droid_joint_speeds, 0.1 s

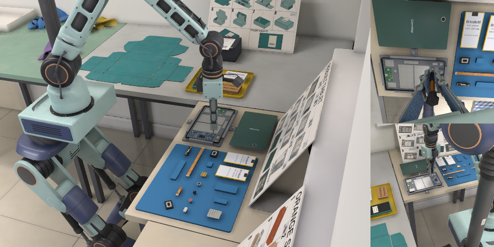R joints -18 31 -5 105 5 46 -8, 492 122 843, -2 1 -100, 32 -95 -2, 11. Torso joints 282. Base. Camera 889 -959 1642, -35 75 -57, 93 37 -8

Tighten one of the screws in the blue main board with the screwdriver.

[-0.32, 0.04, -0.45, 0.02, 0.39, -0.02, 1.71, 0.96, 0.000, 0.000, 0.000, 0.00]
